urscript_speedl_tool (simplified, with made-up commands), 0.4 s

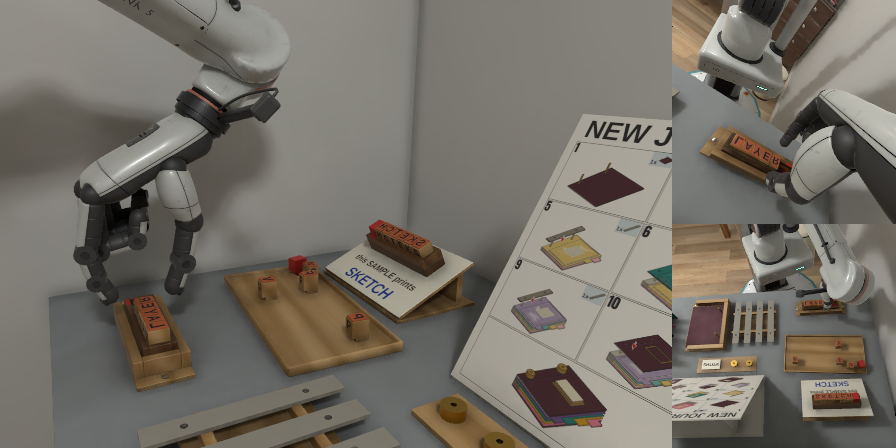R -218 228 551, -2 100 0, -90 -2 -44, 30, tips 21 30 176, 21 100 178, 9 63 95, -15 59 85, -31 57 78. Base. Camera 295, 0 27 96, 100 -2 0

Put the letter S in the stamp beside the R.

speedl(in_tool([0.036, -0.057, -0.052, 0.00, 0.06, -0.73]), a=5)
rq_move(192)
set_thumb([0.001, 0.003, -0.001])
set_index([0.000, 0.000, 0.000])
set_middle([0.000, -0.001, 0.022])
set_ring([0.001, -0.006, 0.021])
set_little([0.001, -0.006, 0.010])
set_base([0.000, 0.000, 0.000])
